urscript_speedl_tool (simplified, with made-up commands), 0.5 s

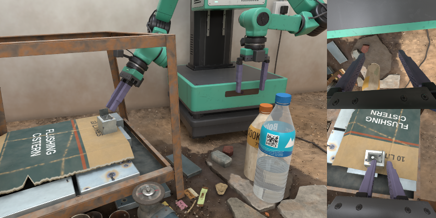R -177 258 712, -55 76 -35, -53 0 85, 24. L 301 236 799, 0 100 0, 98 0 20, 80. Camera 471, -1 36 93, 100 3 0

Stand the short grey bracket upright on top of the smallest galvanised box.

right: speedl(in_tool([-0.096, -0.049, -0.085, 0.00, 0.00, 0.00]), a=5)
right: rq_move(51)
left: speedl(in_tool([0.000, 0.000, 0.000, 0.00, 0.00, 0.00]), a=5)
left: rq_move(0)
